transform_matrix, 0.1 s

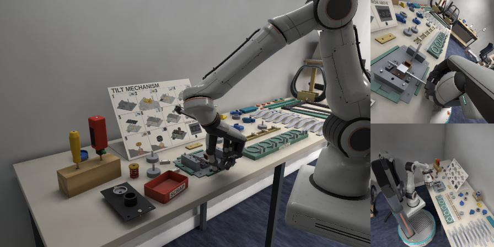R 428 82 45, 0 0 -100, -36 -93 0, 26, tips 22 42 176, 34 89 178, 9 89 177, -14 58 83, -30 58 75. Base. Camera 121 881 476, 47 -83 -31, -87 -50 1
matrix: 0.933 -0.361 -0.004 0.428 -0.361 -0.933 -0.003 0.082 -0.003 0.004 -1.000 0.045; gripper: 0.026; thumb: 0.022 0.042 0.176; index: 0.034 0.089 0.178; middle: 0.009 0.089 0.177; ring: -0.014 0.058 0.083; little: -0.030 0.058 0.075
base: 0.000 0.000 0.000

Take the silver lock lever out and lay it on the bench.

matrix: 0.933 -0.361 -0.002 0.428 -0.361 -0.933 -0.004 0.082 -0.001 0.005 -1.000 0.052; gripper: 0.010; thumb: 0.026 0.078 0.162; index: 0.031 0.068 0.171; middle: 0.008 0.072 0.170; ring: -0.015 0.059 0.081; little: -0.030 0.059 0.073
